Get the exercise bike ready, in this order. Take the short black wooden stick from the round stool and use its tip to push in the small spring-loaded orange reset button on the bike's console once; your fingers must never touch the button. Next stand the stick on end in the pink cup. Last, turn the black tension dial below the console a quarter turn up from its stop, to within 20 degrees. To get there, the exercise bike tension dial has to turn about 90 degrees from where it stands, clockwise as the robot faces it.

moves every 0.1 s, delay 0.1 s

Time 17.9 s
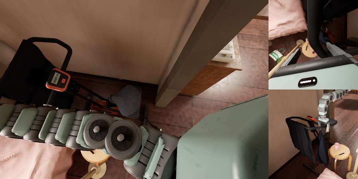C569 R363676268500600500516500599110e417596261

hold
R499497500500500501500
R499493501500500502500e505502502
R498487501501500504500e510501502
R497479501501500506500e514501501
R498475497501500509500e520501499
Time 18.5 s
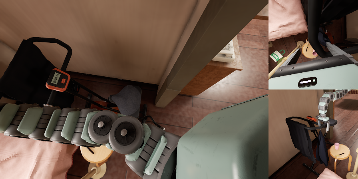C569 R362671269496600501516500599110e419597261

R498473493502502510500e524499492
R499476482502504511500e522504478
R499481470502505511500e521513457
R503491463502507510500e517522437
R507501461502508508500e515528427
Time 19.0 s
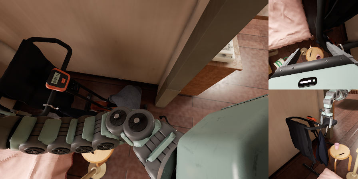C569 R361659260477597505522500598110e430599251

R514514463502509505494e516528432
R520524466502510502500e518526441
R523532470501509499483
R525537475500509497500
R527543480499509496479
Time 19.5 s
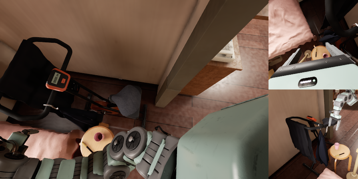C569 R370669242473596510538501592098e439613220

R526545484498508495500
R526545489498507493485
R521540493497506493500
R517532494497504495491
R512522497498503496500
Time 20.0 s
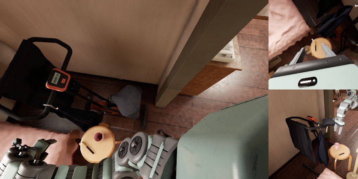C569 R383692236484598509550500586066e446626213

R506513496
hold
R501501500
hold
hold
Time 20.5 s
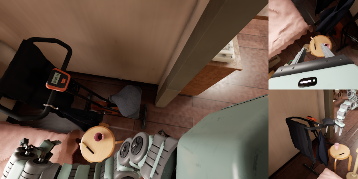C569 R385697235487599508552500586064e447629213

B502502499
B509509495
B519519490
B529528486
B536535482
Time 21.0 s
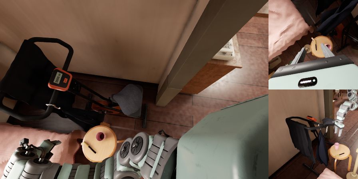C569 R385697235487599508552500586064e449629214

B540539479
B542541479
B540539480
B535535482
B528527485
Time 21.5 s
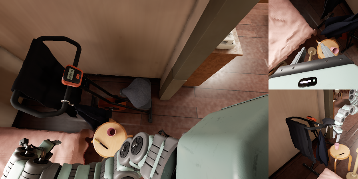C569 R385696235487599508552500586064e450629214

B519518490
B508508496
hold
hold
hold
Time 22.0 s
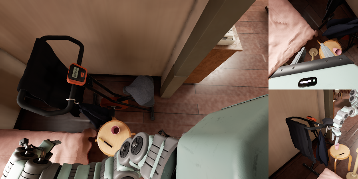C569 R385697235487599508552500586064e447629213

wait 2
R500501500
R500505500e500505500
R500511500e499510500
R500517500e500516501
R500521500e500521500
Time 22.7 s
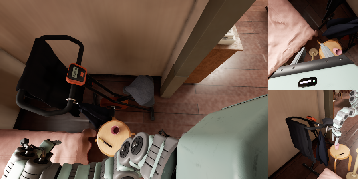C569 R385697235487599508552500586064e447629213

R501526500e501526500
R500526499e500525500
R500524500e500524501
R499523501e500524501
R499523500e499523501
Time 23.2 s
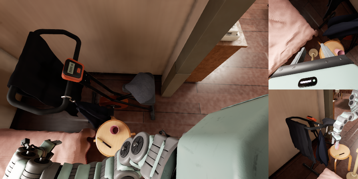C569 R385698235487599508552500586064e448630213

R500523500e500523500
R500522500e500524499
R500523500e500526498
R500513500e500513500
R500504500e500502499
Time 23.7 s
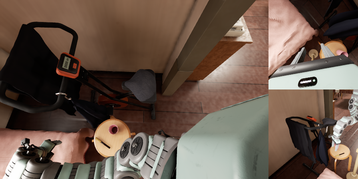C569 R385699235487599508552500586064e448632214

R500505500e500503499
R500513500e499512499
R500520500e500520500
R500523500e500523500
R500521500e500522500
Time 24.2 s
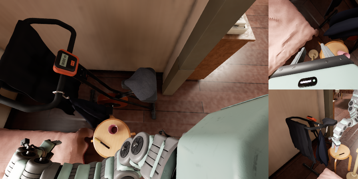C569 R385698235487599508552500586064e448630213

R500516500e499519499
R500510500
hold
hold
hold
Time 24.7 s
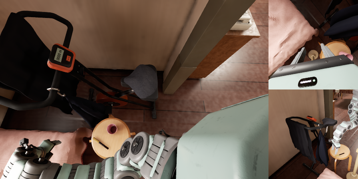C569 R385696235487599508552500586064e448629213

hold
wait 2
R500503499
R502507498499500499500
R504514497499499498500
R506520496499499497500
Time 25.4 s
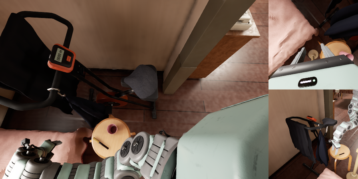C569 R386699234488599508552500586064e448629213

R509526495498499497500
R512531495497498496500
R517535496496498495500
R520538497496499494500
R522539498496499494500
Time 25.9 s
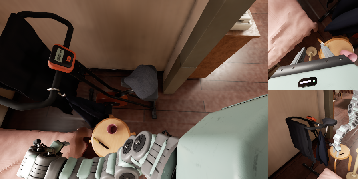C569 R392715232495600503549500587064e449636217

R524538501496499494500
R527537504495500494500
R528535508495501493500
R527530510496501494500
R526525513497502494500
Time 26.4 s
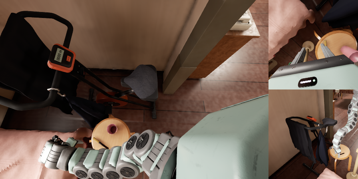C569 R406735234508600495549500587064e452646225

R527521513496502494500e512531519
R523516515497502495500e519542546
R517509516498502497500e517530549
R514502519498501497500e512514548
R508496520498501498500e507503541
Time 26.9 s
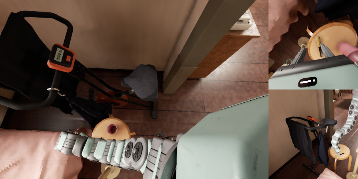C569 R419746239517598490553500585064e458660236

R509497515498501498500e504499528
R509501508498502498500e503500514
R506502503499501498500e501500507
hold
hold
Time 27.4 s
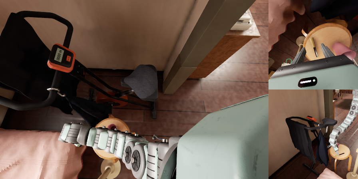C569 R423745246520597487555500584064e461661249

hold
R501500500
hold
R500500500
R499500500500500500478
R500504500
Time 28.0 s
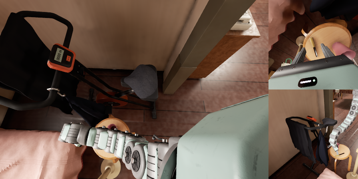C569 R423745245520597487555500584064e461661249

R502510499500499500500
R503517497
R503523496500498501500
R503527497
R504528497
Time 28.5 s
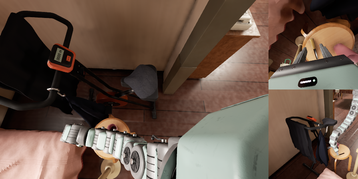C569 R423752245521597487553500585050e460662248

R502523498
R501516499500499501500
R501510500
R499505500
R500503500
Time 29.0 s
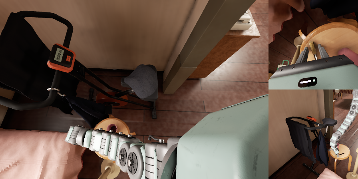C569 R425763244521597487552500585042e457663246

hold
R500500500500500500460
R500500500500500500460
R500500500500500500460
hold
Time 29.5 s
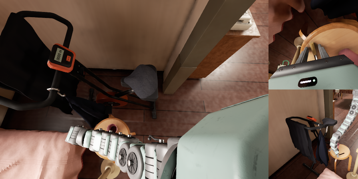C569 R425763244520597487552500585042e457664246

hold
R500500500500500500465
hold
hold
hold
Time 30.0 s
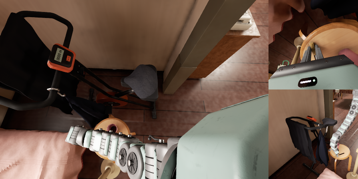C569 R425763244520597487552500585018e457664246

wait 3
R500497500
R500493500
R499487501500500501500
R498482501500500502500
R498480502501500505500
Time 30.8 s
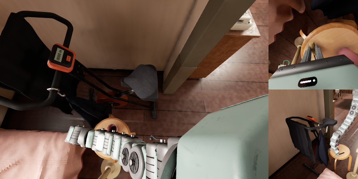C569 R425759244519597487552501585018e459664246

R496480504501499508500
R495479507501498512500
R493480509502497516500
R495479512503497518500
R496477514503497518500
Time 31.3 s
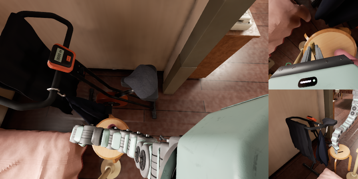C569 R422748247498600491548508587018e475667248

R496474518503497519500
R497471520503497519500
R501469522503497519500
R501467524503498519500
R503464527504498519500
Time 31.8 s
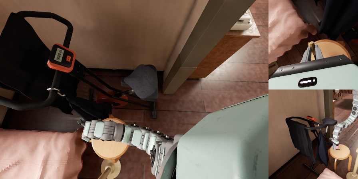C569 R421732257466594496539518590018e499668252

R504462528504498519500
R506460530504498519500e544493512
R506457532504499519500e544491512
R509457533504499519500
R509455534504499519500
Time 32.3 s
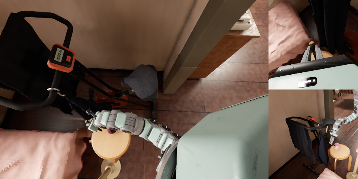C569 R424711273437578501529522593018e522664258

R510455535505500518500
R511455535505500518500
R512455534504500517500
R513455535504501517500
R513453535505501517500
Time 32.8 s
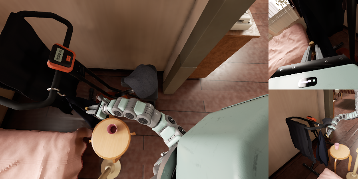C569 R430687290416555505521523595018e540659262

R514454535505501516500
R514453535504502516500
R515452535504502516500
R516453533505502516500
R515452532505502516500
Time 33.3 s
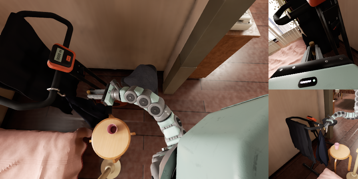C569 R438662308405528511517521596018e546658263

R515451531505502516500
R515451530505503516500
R516451528505504516500e492505509
R516451527505504516500e492503511
R516450525505504517500
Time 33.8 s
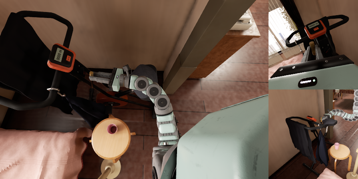C569 R446636323401499516516516597018e543662267

R515449521505504518500
R514452516505505518500
R513455513505506518500
R510461507504505516500
R508468503504505514500e483504495
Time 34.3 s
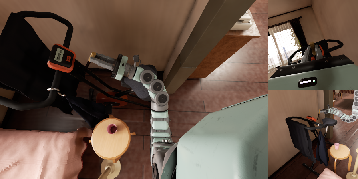C569 R454610333409466523519513597018e534664271

R506478501503504510500e488503494
R504487500501503506500
R501494500500501503500
hold
hold
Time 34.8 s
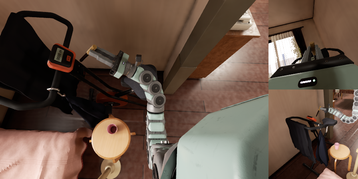C569 R456602333415454525522512597018e528665269

R497499500
R493498501
R488495503
R483493504
R480492505500500501500
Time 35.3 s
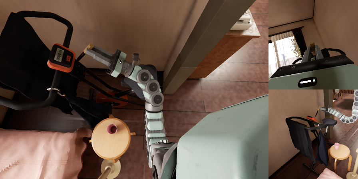C569 R452600334415454525522512597018e527665270

R479494505
R481497504500500500500
R484500502
R489503501
R492505500
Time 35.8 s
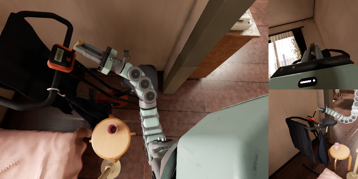C569 R442598336415454524521512597018e520663274

R495506501
R496505501
R496504500
R495504500
hold
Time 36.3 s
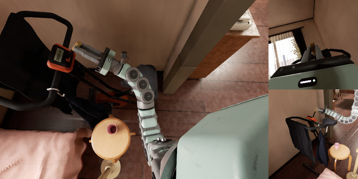C569 R441600336416452525521512597018e518664273

hold
R496504499
hold
hold
R498502500
R500499499
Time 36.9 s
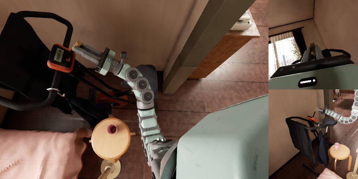C569 R441600336416452525521512597018e517664273

R506494498500500497500
R512490497500499497500
R516493494500497495500e525492508
R515500488500496493500e529493505
R513514480500496490500e528496495
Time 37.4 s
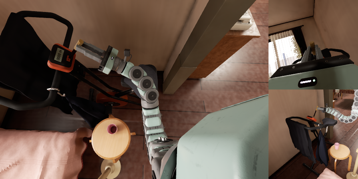C569 R445597335413457524521512597018e525662275

R508527473500495489500e524500486
R503538470500495489500
R500544470499496490500
R498547468499496490500
R497547468500496491500
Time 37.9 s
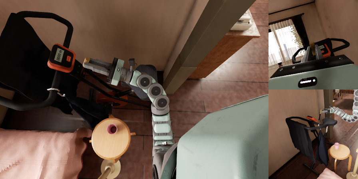C569 R449612322405475519517509598018e536663266

R497548470500497492500e506510469
R497549470499497492500
R498549470499497491500
R497547470500497492500
R497547472500497492500
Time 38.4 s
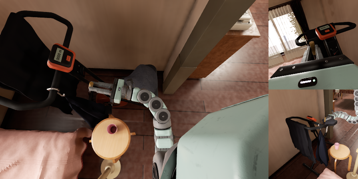C569 R448637305402489514513508599018e539668247

R498548471499497491500e507503472
R499548471499498491500e509501473
R500549471499498491500e508501473
R500549471499498491500e508501475
R502549472499498490500
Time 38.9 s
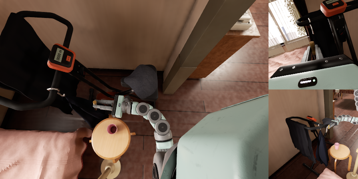C569 R447663290401504511511508599018e541670232

R504549471499498489500
R506549471499498489500
R510547473498498488500
R514545474498498487500
R516539477499498486500
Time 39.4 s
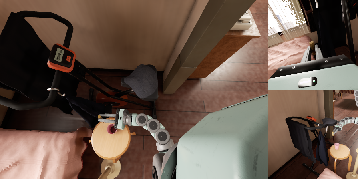C569 R449689275403523507509508599018e546670220

R516532481499498487500
R513521488499498490500
R510512493499499494500
R505505497
hold
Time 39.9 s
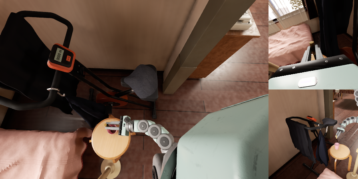C569 R457704266409541503507508599018e552665217

hold
hold
R498503501
R496507501
R493513502
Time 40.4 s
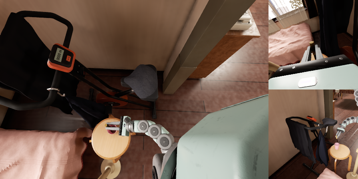C569 R456705266409542503507508599018e552666217

R491518502
R491525502
R493532501
R497537500
R500536500
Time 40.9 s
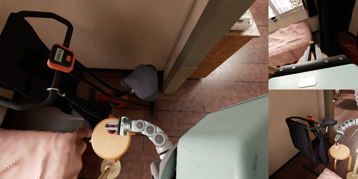C569 R452718267409540503507508599018e547673218

R501532499
R501528499500500499500
R500520500
R501513500
R501507499
